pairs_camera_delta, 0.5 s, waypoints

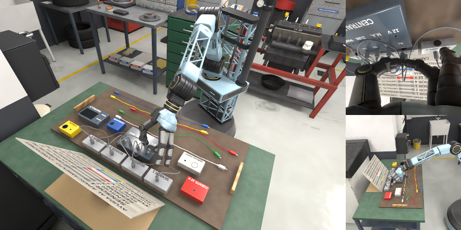R -104 129 754, -52 85 11, 68 49 -54, 5, tips 0 -17 158, 30 99 175, 0 11 159, -30 95 176. Base. Camera 704, 5 -73 -68

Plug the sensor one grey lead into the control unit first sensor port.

position x=-2 y=+5 z=+6 rotation rx=-0.7 ry=-0.1 rz=+0.2 grip=-5 thumb thumb_x=+0 thumb_y=+15 thumb_z=-9 index index_x=+0 index_y=+0 index_z=+0 middle middle_x=+0 middle_y=-23 middle_z=-15 ring ring_x=+0 ring_y=+0 ring_z=+0 | base forward=+0 left=+0 turn_left=+0.0
